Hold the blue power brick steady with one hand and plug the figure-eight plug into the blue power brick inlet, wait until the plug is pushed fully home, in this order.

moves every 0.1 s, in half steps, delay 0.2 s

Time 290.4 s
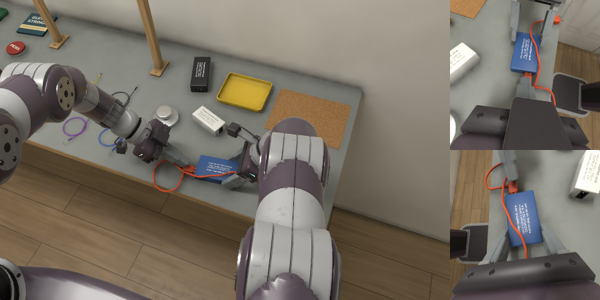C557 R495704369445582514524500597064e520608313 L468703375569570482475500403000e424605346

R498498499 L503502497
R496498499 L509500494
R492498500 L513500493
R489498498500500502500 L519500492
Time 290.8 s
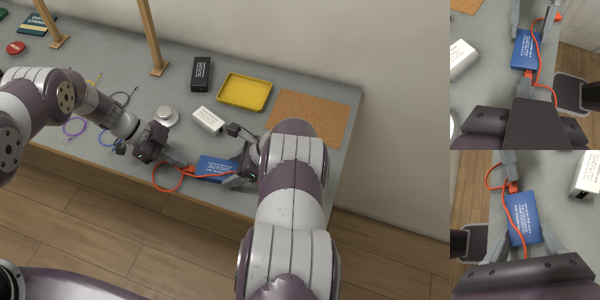C557 R495704369445582514524500597064e520608313 L467704375569571483475500403000e424605346

R485498499 L524500490
L528500489
R482500500 L530502489
R482500500 L526502488
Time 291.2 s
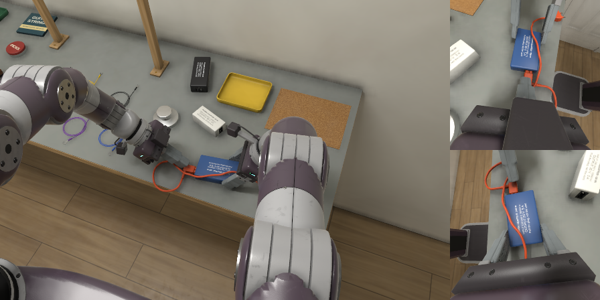C557 R495704370446583514524500597064e520608313 L468704375567572483475500403000e426604346

hold
hold
hold
hold
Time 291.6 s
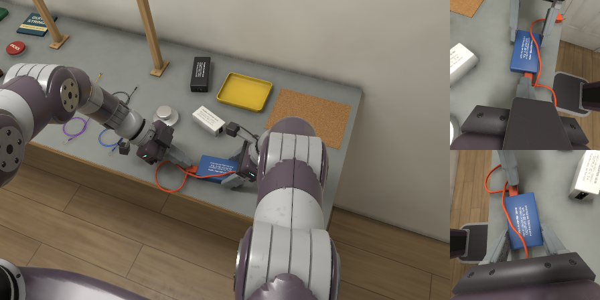C557 R495704370446583514524500597064e520608313 L470703374567572483475500403000e427604346

R489498498 L511502493
R493498497 L505502495
R497498495 L499502496
R501498494501500504518 L493500497
L489480498
L490454500500500500540
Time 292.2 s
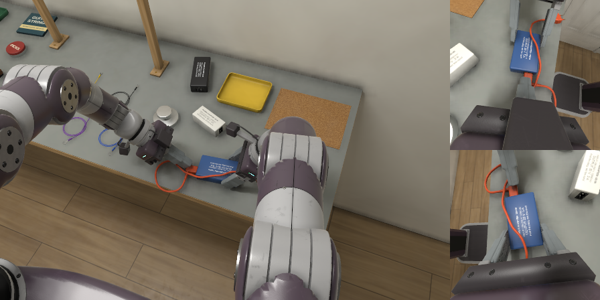C557 R495704370445583514525500597064e520608313 L470704374568571482475500403000e426605346

L482426502500500500540
R503494497 L474408504500500500540
R507474496 L468404505500500500540
R513448495 L470412505500502500530
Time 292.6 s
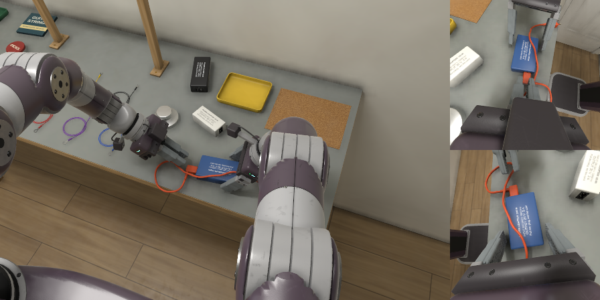C557 R495704369444582514524500597082e520608313 L466693375569571483476500403040e423592347

R519422494 L482444502
R523408493 L494476499
R523406493
R519418492
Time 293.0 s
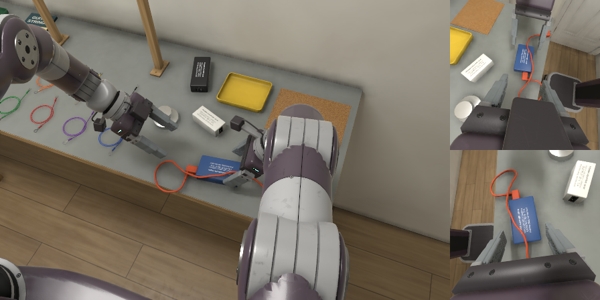C557 R498693369444582515525499597082e523592314 L461679376568571483476500403070e420581346

R511448493
hold
hold
hold
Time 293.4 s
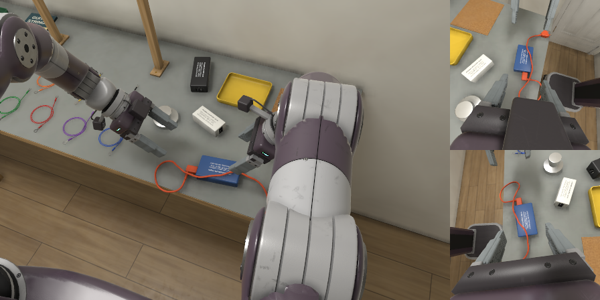C557 R501679368444582515525499597082e524582313 L461679376568571483475500403070e420581346

hold
hold
hold
hold
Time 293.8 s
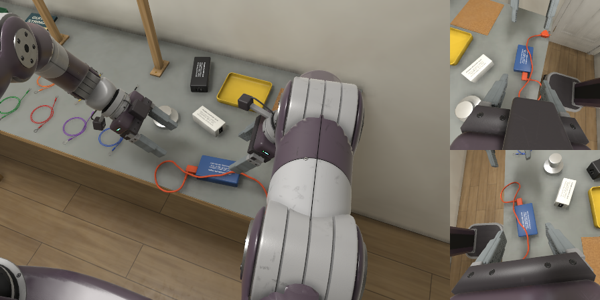C557 R501679368444582514524500597082e524582313 L461679376568571483475500403070e420581346

hold
hold
hold
hold
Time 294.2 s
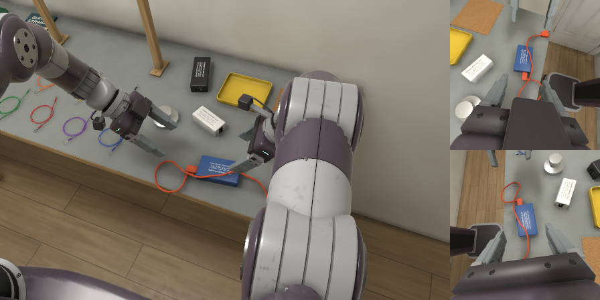C557 R501679368444582514524500597082e524582313 L461679376568571483475500403070e420581346

hold
hold
hold
hold
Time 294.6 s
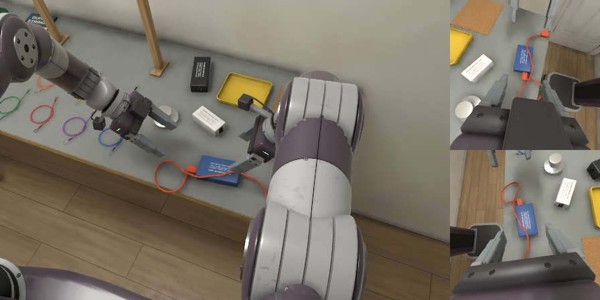C557 R501679368444582514524500597082e524582313 L461679376568571483475500403070e420581346

hold
hold
hold
hold
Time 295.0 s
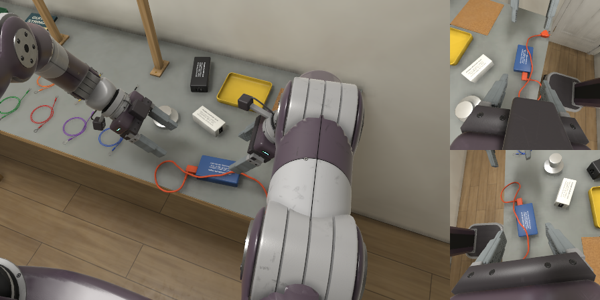C557 R501679368444582514524500597082e524582313 L461679376568571483475500403070e420581346

done
